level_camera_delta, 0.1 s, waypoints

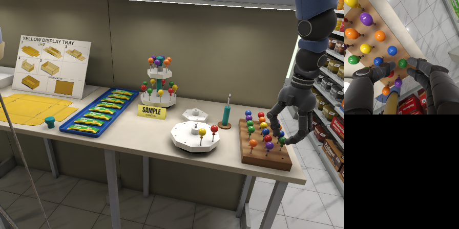R 403 399 652, -1 100 1, 60 1 -80, 28, tips 0 -26 176, 15 24 178, -15 24 178. Base. Camera 464, 2 46 89, 100 -5 0

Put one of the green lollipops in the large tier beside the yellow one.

R500517500499500499492t500504500i500495500m500495500 B500500500
